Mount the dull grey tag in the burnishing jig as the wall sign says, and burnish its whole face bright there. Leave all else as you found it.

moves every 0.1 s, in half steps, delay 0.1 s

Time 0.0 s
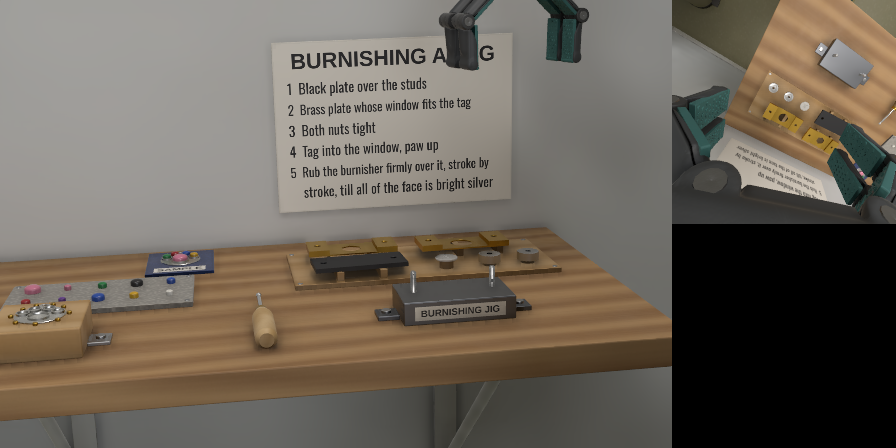C514 R550521519500600500407500464112e663451479

hold
B500500506
B500500520
R497500498 B500500537
B500500551
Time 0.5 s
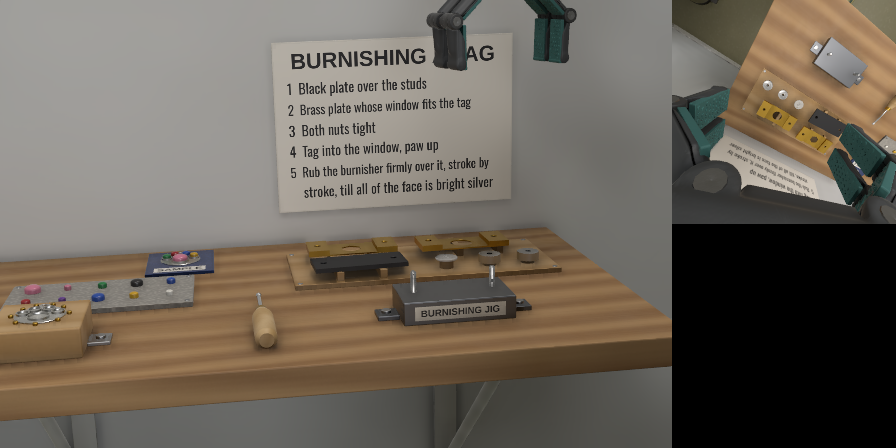C514 R544521517500600500408500460112e660451481

R496500499 B500500559
B500500560
R498500499 B500500555
B500500542
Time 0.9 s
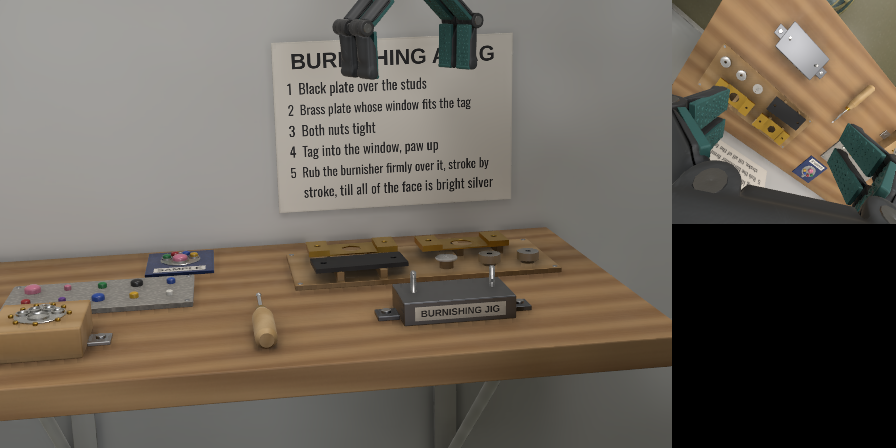C514 R518521505501600500417500445112e640451490

B500500524
R504498501
R506498503
hold
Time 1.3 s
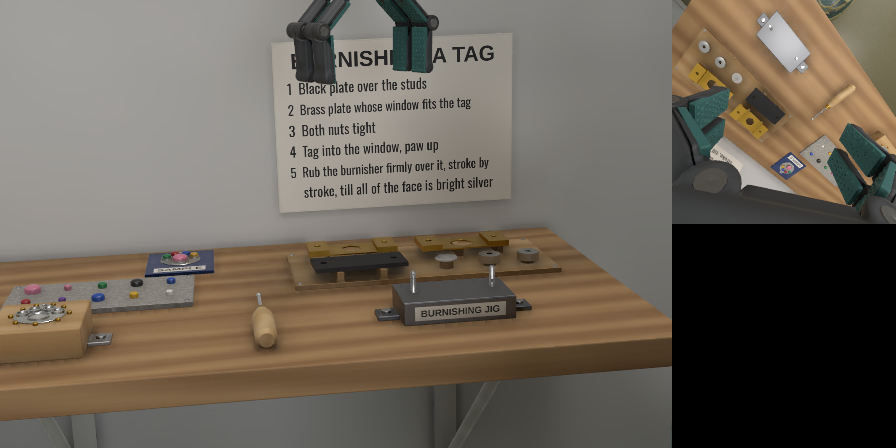C514 R509521500501600500420501440112e629451493

hold
hold
R498520510500506500500
R496542521500512500500
